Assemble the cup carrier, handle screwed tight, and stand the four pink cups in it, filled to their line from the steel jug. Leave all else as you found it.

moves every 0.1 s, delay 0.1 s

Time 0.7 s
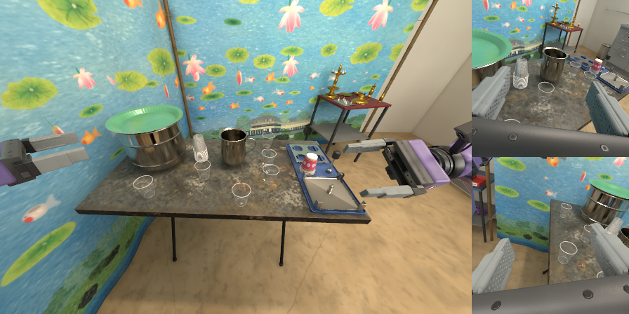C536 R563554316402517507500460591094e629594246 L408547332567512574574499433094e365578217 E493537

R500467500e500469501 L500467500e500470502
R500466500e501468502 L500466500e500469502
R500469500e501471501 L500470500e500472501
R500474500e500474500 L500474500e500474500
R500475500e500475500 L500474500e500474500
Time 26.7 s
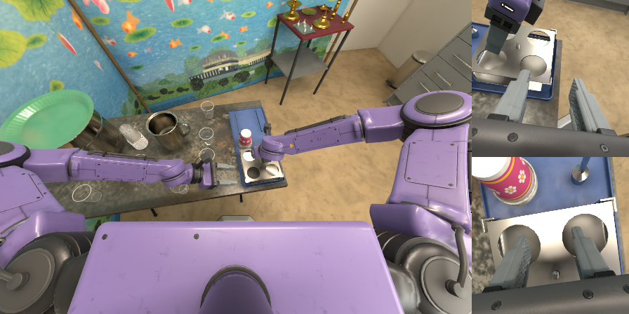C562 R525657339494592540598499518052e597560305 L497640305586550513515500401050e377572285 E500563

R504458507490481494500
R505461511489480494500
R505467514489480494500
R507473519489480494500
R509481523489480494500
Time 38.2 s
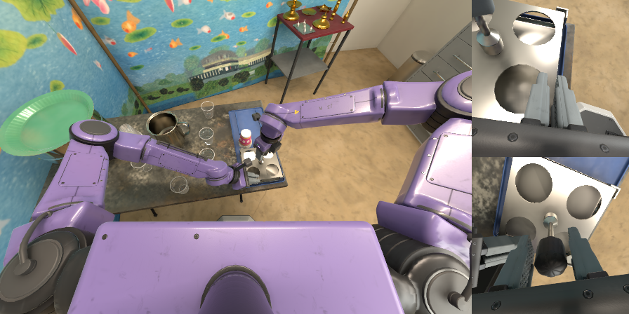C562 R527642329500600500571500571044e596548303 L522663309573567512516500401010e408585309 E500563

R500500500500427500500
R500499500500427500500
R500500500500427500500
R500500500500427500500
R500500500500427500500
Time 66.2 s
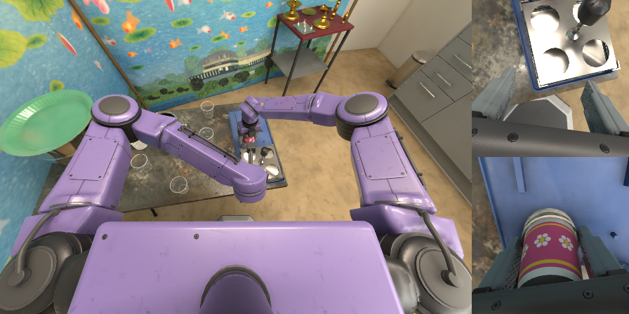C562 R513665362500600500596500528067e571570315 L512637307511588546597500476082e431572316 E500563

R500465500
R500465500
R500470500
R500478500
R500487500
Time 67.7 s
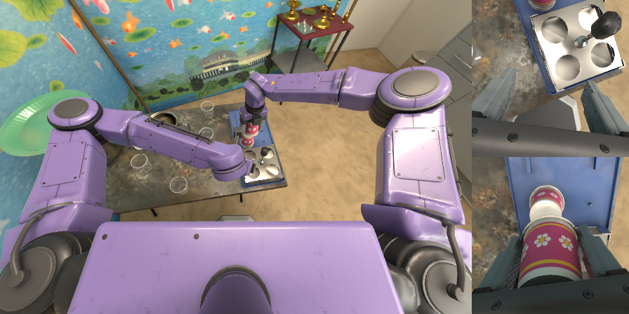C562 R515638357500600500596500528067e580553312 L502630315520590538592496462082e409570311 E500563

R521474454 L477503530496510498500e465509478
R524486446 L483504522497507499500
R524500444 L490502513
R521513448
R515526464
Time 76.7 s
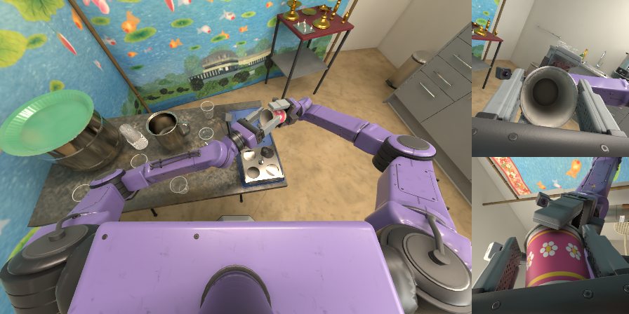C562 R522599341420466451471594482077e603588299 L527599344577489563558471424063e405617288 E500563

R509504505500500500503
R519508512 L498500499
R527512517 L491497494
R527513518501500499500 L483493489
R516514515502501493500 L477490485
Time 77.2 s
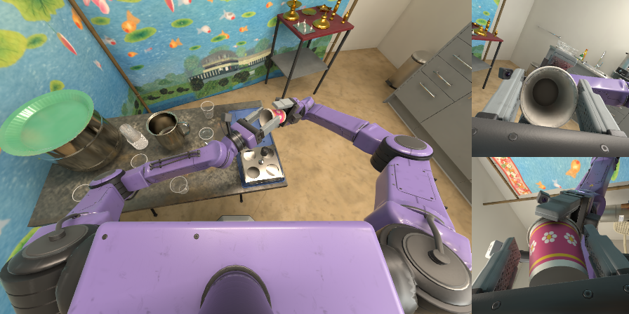C562 R527601344420466451471594482080e602589299 L527599344577489563558471424063e404617288 E500563

R502516511505502486500 L475489484499500500500
R492517509506503480500 L482492486495498505500
R489518508507504478500 L490497488490495510500
R489519509507504477500 L497502490486493515500
R490520509508504477500 L500507490484492517500
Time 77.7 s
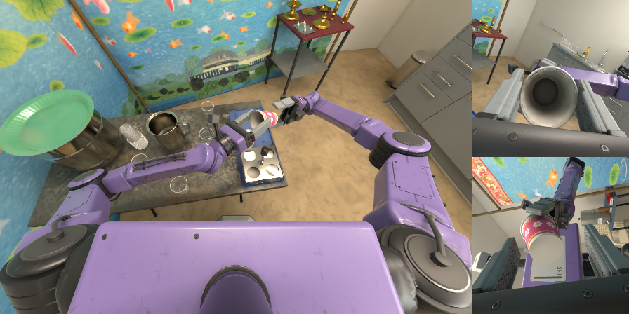C562 R529608349414484451489599488080e601586301 L519596338576494565561470426063e396610287 E500563

R490519509508504477500 L501508490483492517500
R490519509508504477500 L501509490483492517500
R491519509508505477500 L500509489483492517500
R491519509508505477500 L499510487483493518500
R492519510508505477500 L498512485483493518500
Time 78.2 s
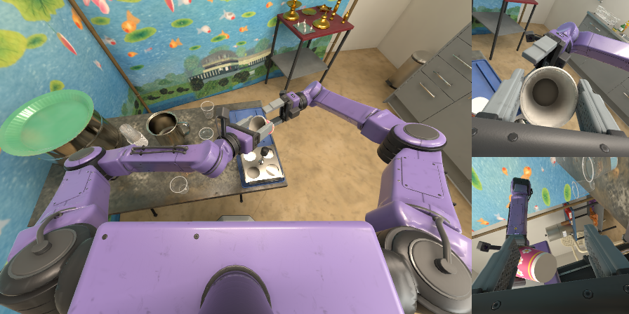C562 R525616352412518456521598499080e602580302 L519599335565527571575470441063e400599299 E500563

R492518510508504477500 L496513484483492517500
R492518510507504477500 L496516483483492517500
R492517509507504477500 L496518483483492517500e530480519
R493518510507504477500 L497524482483492517500
R493517510508504478500 L497530482484492517500
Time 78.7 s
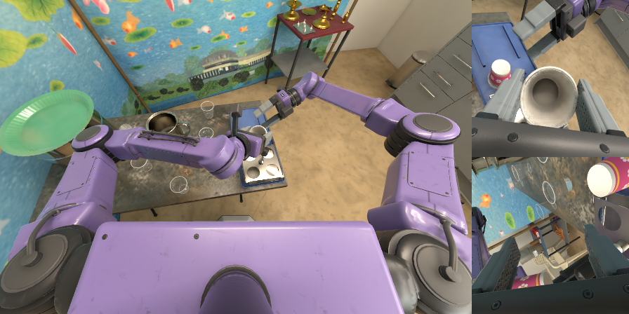C562 R521624356421550465551586506080e601573303 L517604328548557567587478456063e411588309 E500563

R494517510508504478500 L498541480484492517500
R494517510508504477500 L498551479484492517500
R494517509508504477500 L499559482484493516500
R494517509508504477500 L501562486486493514500
R494517508508504477500 L503558494489495510500
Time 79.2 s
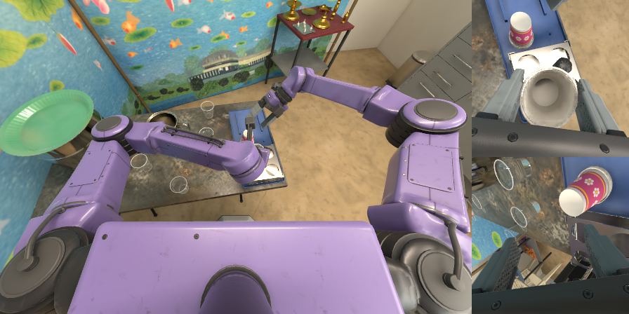C562 R518631360440576476576564510080e596565306 L517622320524580555595492470063e423586313 E500563

R494517508508504477497 L505550501493497507500
R494518505508504477500 L505538505496498504500
R494518503507504477500 L504528506
R494519500508504477500 L502516504499500501500
R494520498508504478500e465482508
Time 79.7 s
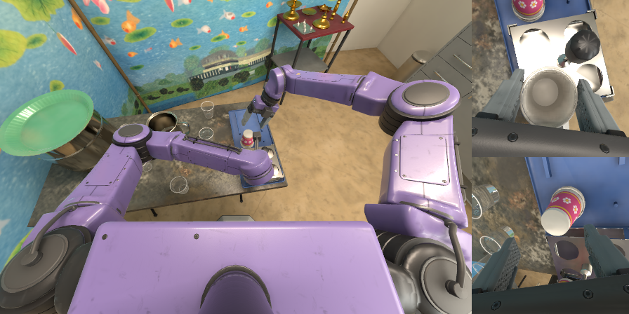C562 R516639363466593488593535511080e586558310 L518641320512588547597499476063e430593312 E500563

R494519496507504479500
R494517496506504482500
R495513497505503485500
R497510497504502489500
R498506498503501493500 L501500500
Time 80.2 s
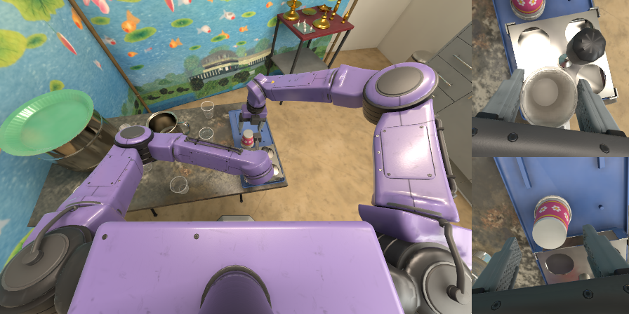C562 R514645362492600497599508508077e573553313 L519643320512588546597500476063e430594311 E500563

hold
hold
hold
R500511500500495500500 L500504499500499499500
R500523500500491500500 L500509499501498499500
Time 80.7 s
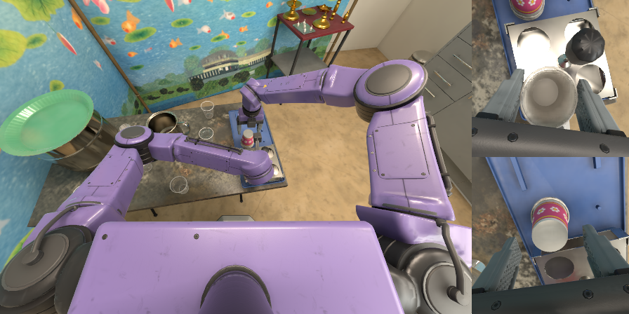C562 R513648361500600500600500507077e569552314 L519643320512588546597500476063e430594311 E500563

R499534499499488500500 L499516499
R499536499500487500500 L499520500501499499500
R499534499500487500500 L500523500e498515493
R499530499500488500500 L500522500e498516492
R499524500500491500500 L500519499
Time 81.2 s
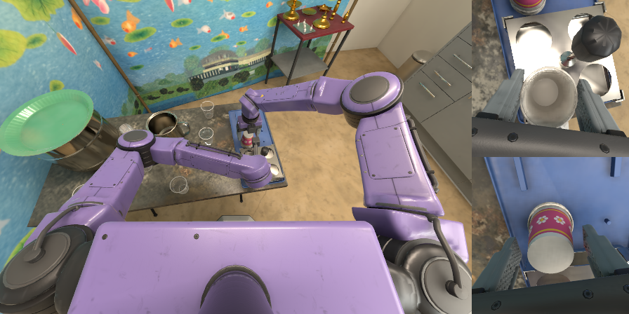C562 R513659361500600500598500522077e567559315 L519649320512587547597499477063e429598310 E500563

R500519500500494500500 L500514500
R500515500 L500510499
R500512500500498501500 L500506500
R500510499
R500507500
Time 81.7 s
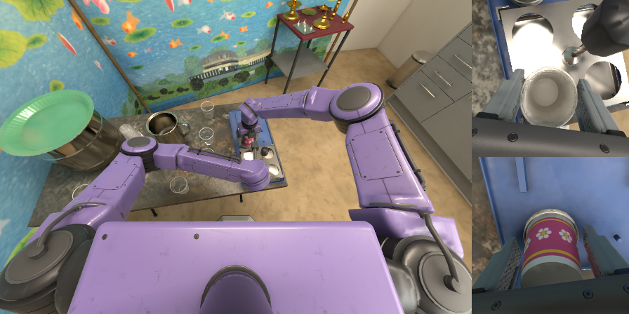C562 R513667361500600500595500530077e565565316 L519655320512587547597498477063e429602308 E500563

hold
R500503500
hold
hold
hold
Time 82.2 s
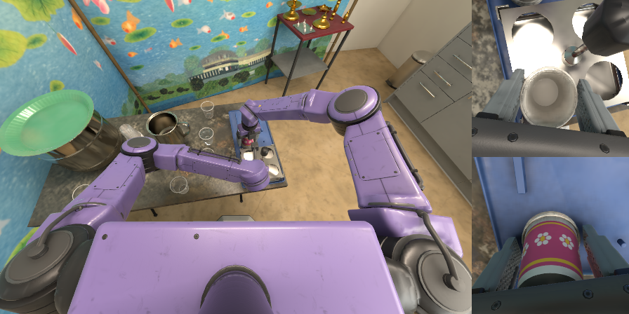C562 R513670361499600500595501531077e565567316 L519656320513587547597498477063e429602308 E500563

R500500500501500500497 L500500500500500500514
R500500500501500500496
hold
R500499500500500500497
hold
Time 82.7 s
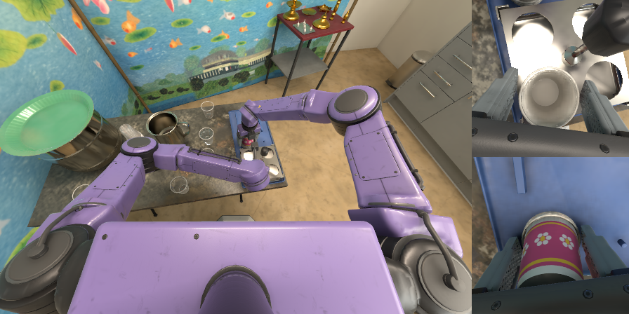C562 R513670361499600500595500531073e565567316 L519656320513587547597498477077e429602308 E500563

R500500500500500500497
hold
hold
hold
hold
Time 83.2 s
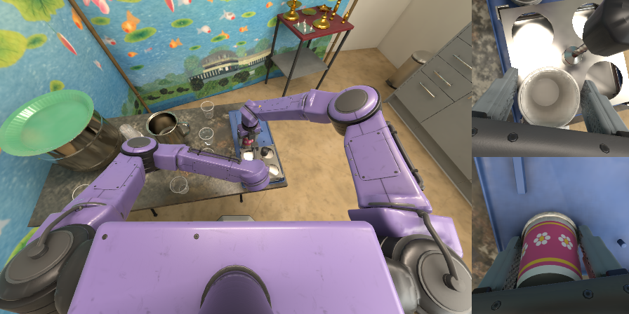C562 R513670361499600500595500531067e565567316 L519656320513587547597498477077e429602308 E500563

R499497500 L499489498
R500494500 L499479496
R500487500 L499470495
R500481500 L499470495
R500473500 L499478496
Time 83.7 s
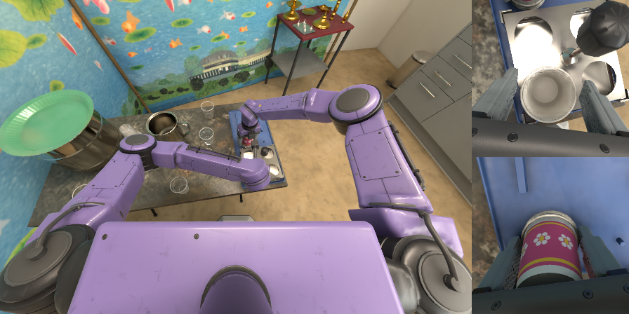C562 R513669361499600500595500531068e565566316 L518651319513587547597498477077e429599309 E500563

R500468499
R500464500
R500465500
R500470500
R500478500
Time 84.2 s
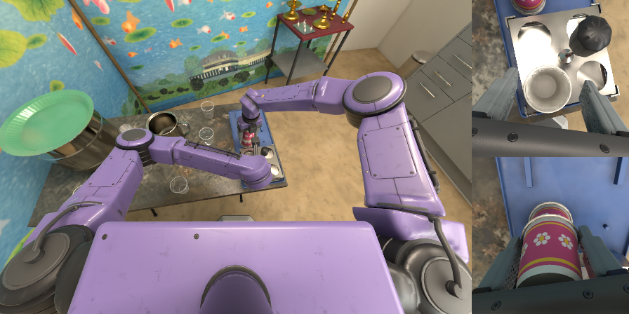C562 R513656361499600501595500531068e568557315 L518645318513587547597498477077e429596310 E500563

R500487499
hold
R500498500499500499500
hold
hold
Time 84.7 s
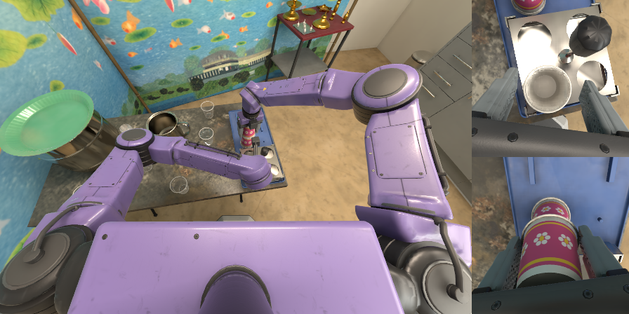C562 R513650361499600500595500531068e569554314 L518645318513587547597498477077e429596310 E500563

R500500500500500500500
R502492496 L492491500499503500506
R504477490 L476477501496508499500
R507463484 L461465505494513499500
R507455480 L451462508493516498500
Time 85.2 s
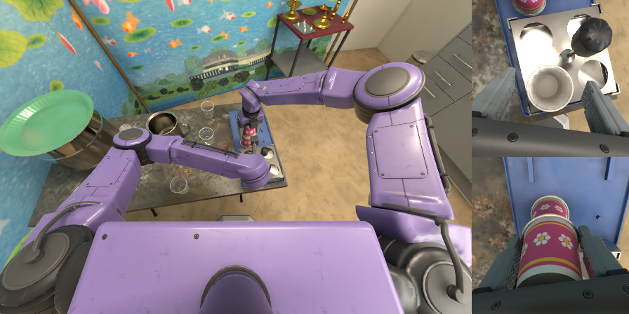C562 R513648360500600500595500531068e570552313 L516643318514588546597498474083e426595310 E500563

R510454476e521464483 L450468513493517498500
R513457470 L453479518494516498500
R518466461 L461489520494514499500
R522477450 L470495518496511499500e465499478
R525491444 L481498513497507499500
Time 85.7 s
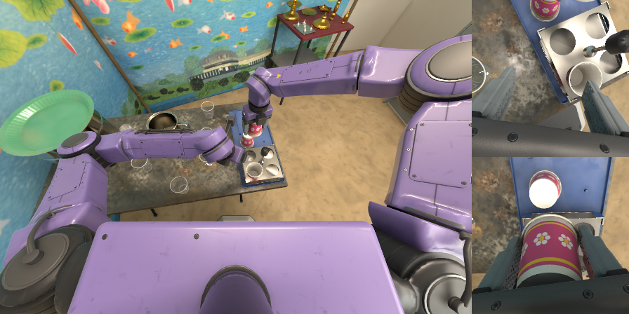C562 R518630350500600501595500531068e580538306 L497631324525591533588492454083e400590302 E500563

R525504443 L490499507
R520519454
R512532471
R505539486
R501540496
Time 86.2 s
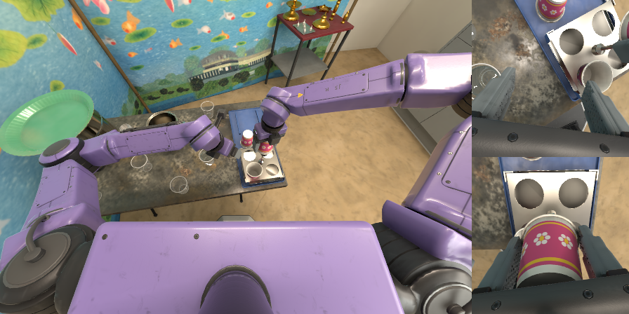C562 R526632330500600501595500531068e591534299 L492630328528592529585490448083e394590299 E500563

R500534499
R500527500
R500520499
R500517499
R500514500
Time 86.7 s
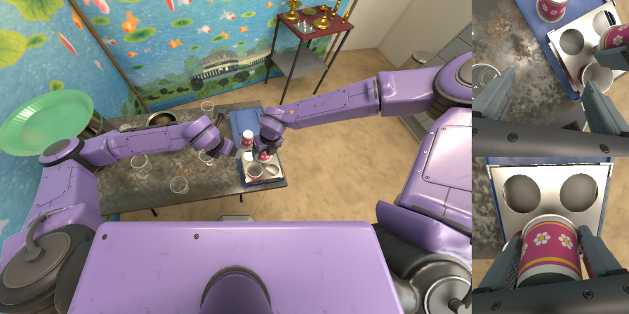C562 R527646329500600500595500531068e589541304 L492630327528592529585490449083e394590299 E500563

R500512500
R500509501
R500507500
R500499500
R500487500
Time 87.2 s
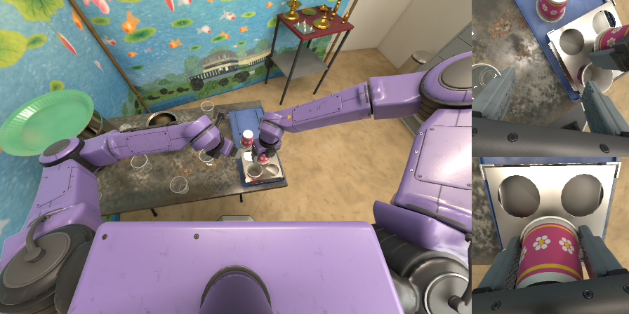C562 R527650329500600500595500531068e588543306 L492630327528592529585490449083e394590299 E500563

R500472500
R500460499 L500500500
R500453499
R500452499e509475481
R499458500499499504500
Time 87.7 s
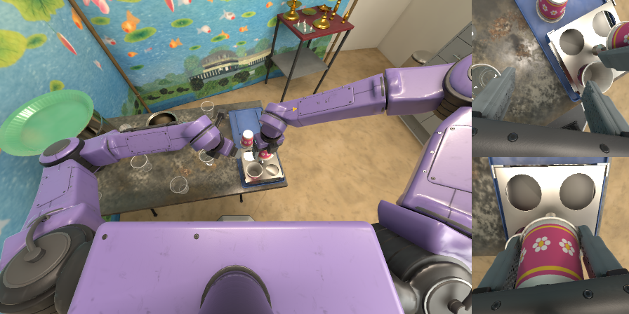C562 R527640329500600500595500531068e591538302 L492631328528592529585490449083e394590299 E500563

R497468500496498511500
R496477499494498517500
R496481499492498521500
R496483499492497522500
R495483500492497523500
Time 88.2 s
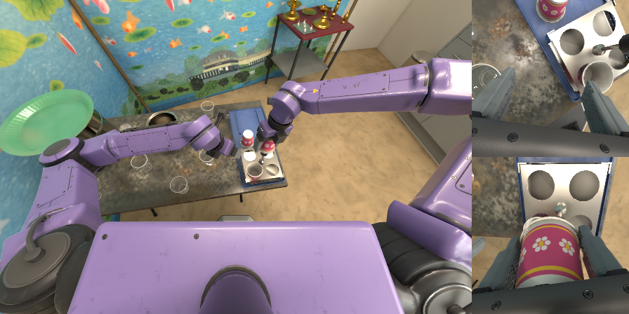C562 R526626329485599495593516532068e601537294 L492630328528592529585490449083e394590299 E500563

R494484500492497522500
R494484501491497522500
R495485501491497522500
R496485501491497523500
R496485502491497523500 L505499505503501497500
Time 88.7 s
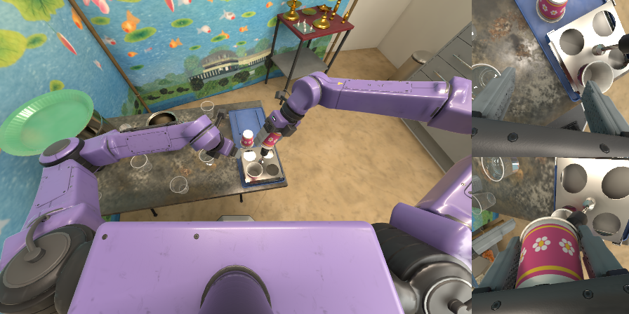C562 R523619329455588482581548532068e612547290 L492630328528592529585490449083e394590299 E500563

R497485502490497522500 L515497514508501492500
R496485503490497522500 L523493522512501486500
R497485504490497522500 L527490525515501483500
R497486505490498522500 L526486524516501481500
R498486505490498522500 L524483521517501481500
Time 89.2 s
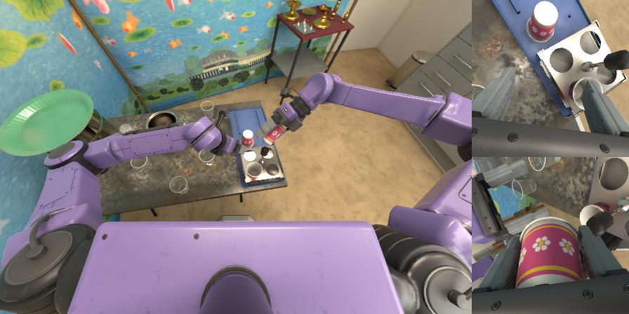C562 R522613330433569470563573528068e616556288 L497629332537586536584487447083e394593298 E500563

R498486505490498522500 L521480518517501480500
R498487505490497522500 L519477515517501480500
R498488506490497522500 L517475511517501481500
R498488507489497522500 L515473508517501481500e497521482
R499488508489497521500 L513472505517501481500e497522480
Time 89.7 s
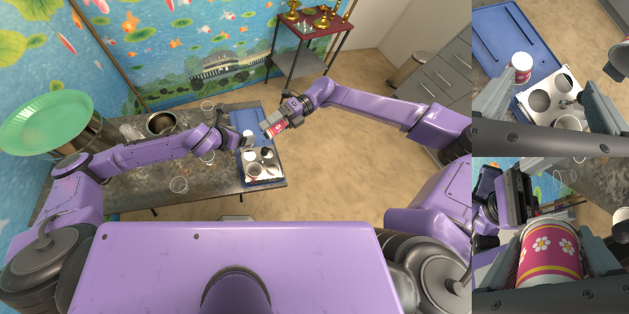C562 R521607332417537459533593516068e615564290 L507621341559560554577477441083e393601292 E500563

R500489508489497521500 L511470503516501481500e498523479
R500490508489497521500 L511470500516501481500
R501490509488498521500 L511469498516501481500
R501491510488497521500 L513470497517501481500
R502491511488497521500 L514470497517501481500
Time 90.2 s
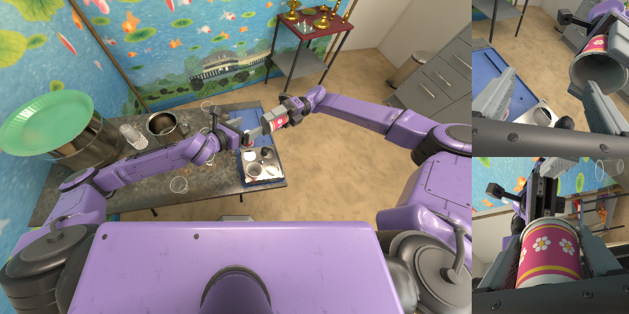C562 R521603335412504452503600502068e611573295 L512609342572528563569472433083e393610285 E500563

R502492511488497521500 L516472496517501481500
R502492512488498521500 L517474495517501481500
R502494510490498517500 L515479495514501484500
R501497506493499511500
L504494499504500495500
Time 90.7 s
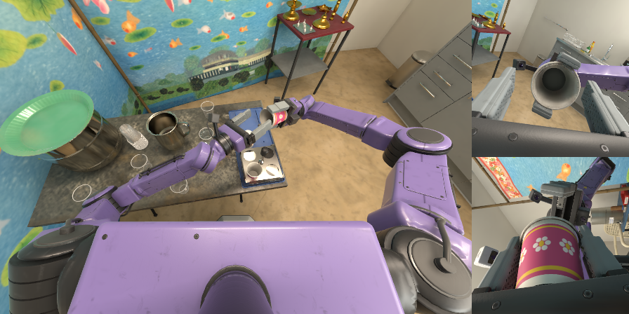C562 R522600340418470451474595485067e604582300 L518597340576493564560471426083e401624275 E500563

L501498500
hold
hold
hold
hold
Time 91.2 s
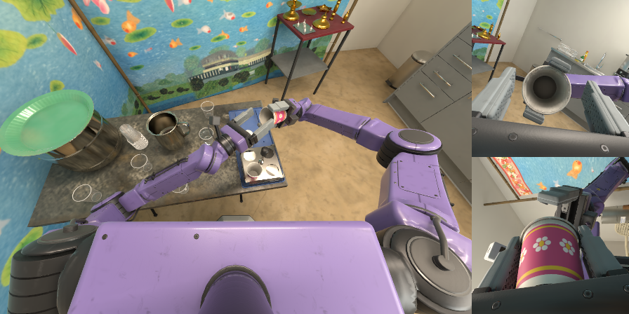C562 R522600341420465451470594482067e603584300 L519596340576488564559471424083e404627273 E500563

L507503504499501500500
L514506509
L519508512
L519508512499501500500
L515507509
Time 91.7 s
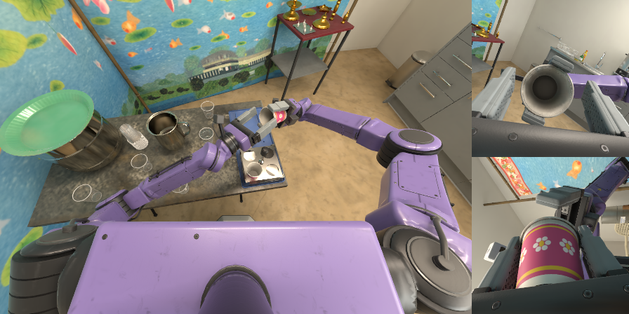C562 R522600340420465451470594482067e603584300 L523598342576488563558471424083e407627275 E500563

L511505506
L506503503500501500500
L503501502
hold
hold
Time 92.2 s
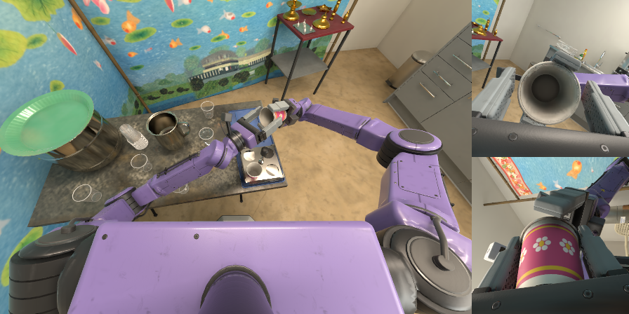C562 R522600340420465451470594482067e603584300 L527600345577489562557470424083e411628277 E500563

hold
L499500500500500501497
L499500500500500501496
hold
L500500500500500500497
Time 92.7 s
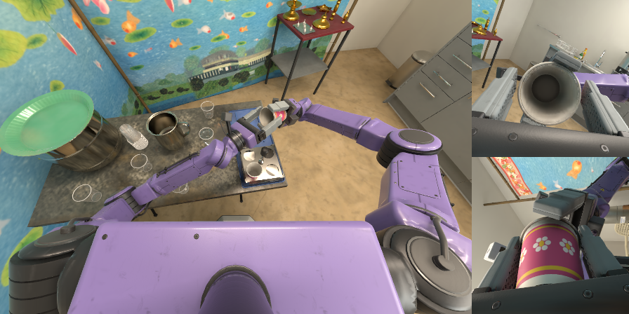C562 R522600340420465451470594482067e603584300 L527600345577489562557471424079e411628278 E500563

hold
L500500500500500500497
hold
L500499500500500500497
hold
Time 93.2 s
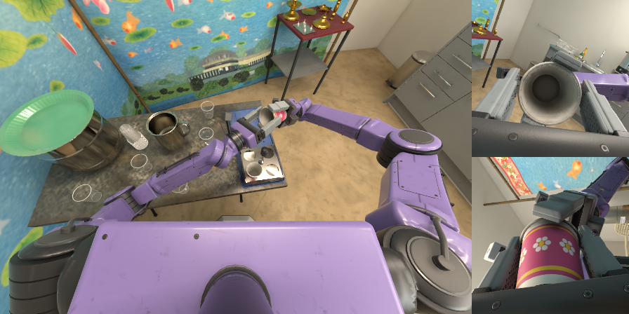C562 R522600340420465451470594482067e603584300 L527600345577489562558471424073e411628278 E500563

L500500499500500500497
L500500499
hold
hold
hold
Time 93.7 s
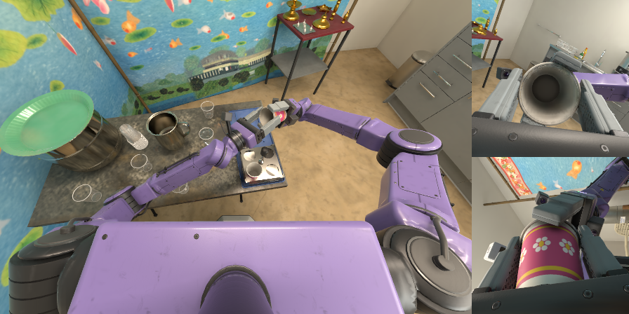C562 R522600340420465451470594482067e603584300 L527599345577489562558471424067e411628278 E500563

hold
hold
R500499500500500500510
L500500500500500500497
L500500500500500500496
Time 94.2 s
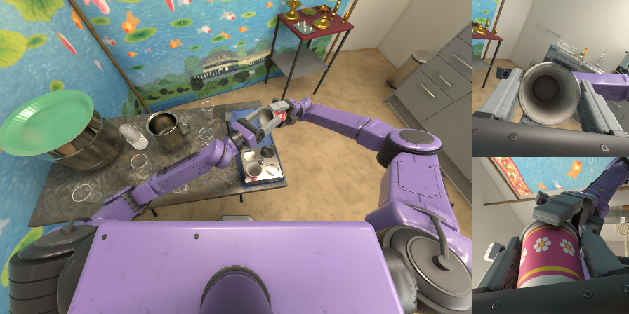C562 R522600340420465451470594482070e603584300 L527599345577489562558471424067e411628278 E500563

R500500500 L500500500500500500509
L500500500500500500497
hold
hold
hold
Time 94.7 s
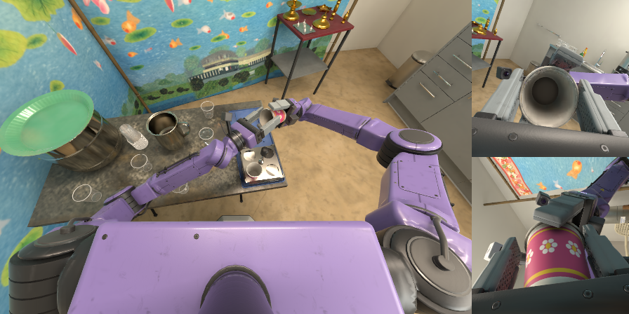C562 R522599341420465451470594482077e603584300 L527600345577489562558471424064e411628278 E500563

hold
hold
hold
hold
hold
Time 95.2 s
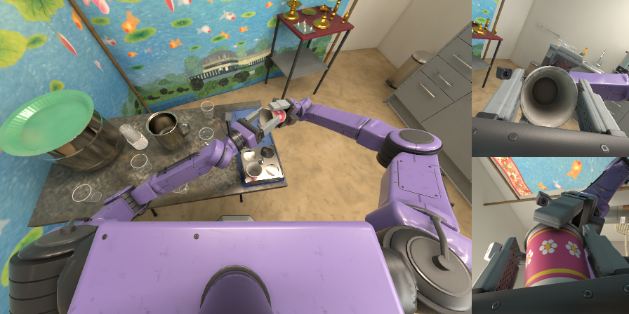C562 R522599341420465451470594482077e603584300 L527600345577489562558471424063e411628278 E500563

R499500499
hold
hold
hold
R509504506500500500503
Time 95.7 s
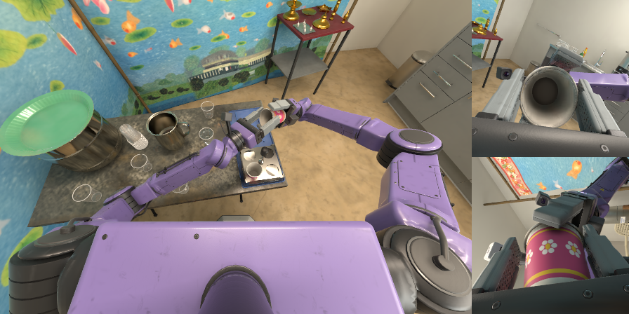C562 R522599340420465451470594482077e603584300 L527600345577489562558471424063e411628278 E500563

R519508512 L499499499
R527511517 L492496495
R527512518501500499500 L483493490
R516514515502501493500 L476490486
R502517511505502485497 L476489484499499500500
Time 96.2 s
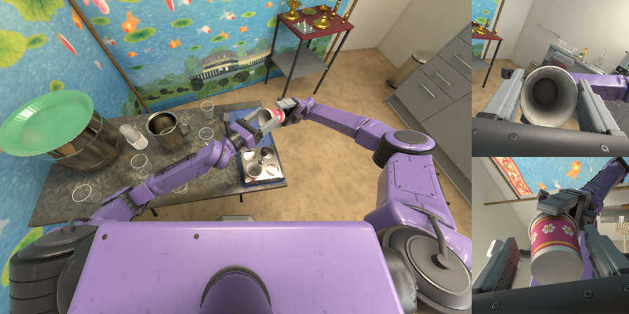C562 R529603345420466451471594482080e601585301 L525599343577490562558471424063e408627277 E500563

R492518509506503480500 L487495486495496502500
R489519508507504477500 L500502489490492505500
R489520509507504477500 L510509492486489508500
R490520509508504477500 L515511493484487510500
R490520509508504477500 L515512492483487510500e537508516
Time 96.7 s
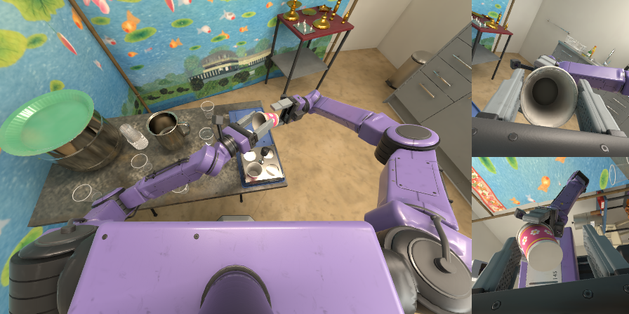C562 R528610349412491453495599490077e601581302 L521597338573498568564467431063e405626276 E500563

R490519509508504477503 L514512491483487510500
R490519509507505477500 L513513491483487510500
R491519509507505477500 L514515490483487510500
R491520509507505477497 L514515491483487510500
R492519510508504477500 L514516490483487510500
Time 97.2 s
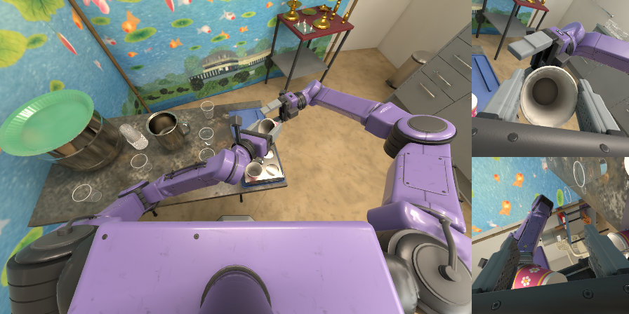C562 R524618353412524459527596500080e601574303 L527602335558525578580463452063e421628283 E500563

R492519510508504477500 L513516490483487510500
R492518510508504477500 L512517489483487510500e544490515
R492518510507504477500 L512519489483487509500
R493518510507504477500 L513520488483487509500
R493518510507504477503 L513521488483487510500
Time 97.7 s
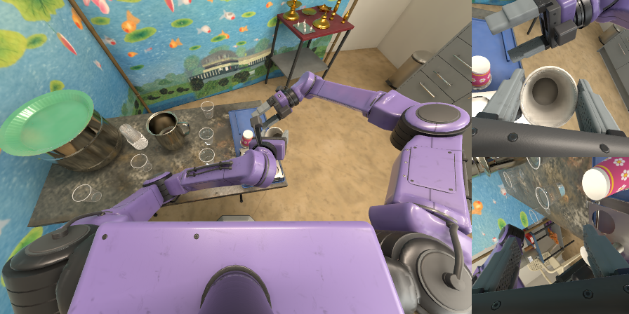C562 R520626357423556468557582507077e599567305 L532609331538550578592467477063e439625290 E500563

R493518509508504477500 L513522488483487510500
R493517509508504477500e480475507 L512524488483487510500
R494517509508504477497 L512525487483487509500
R494517509508504477500 L511527487483487509500
R494517507507504479500 L510527488484488509500
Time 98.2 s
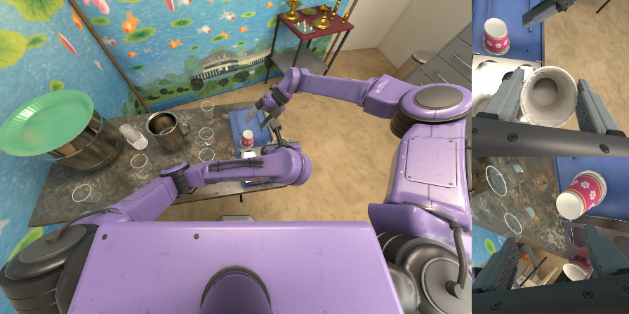C562 R517634361444580479580559510077e591558308 L538619326515571568597478501063e454617295 E500563

R496512505505503485500 L506520492488491507500e516479511
Le504474518
Le495468524
R500500500501500499503 Le492465525
L500500500e493464523
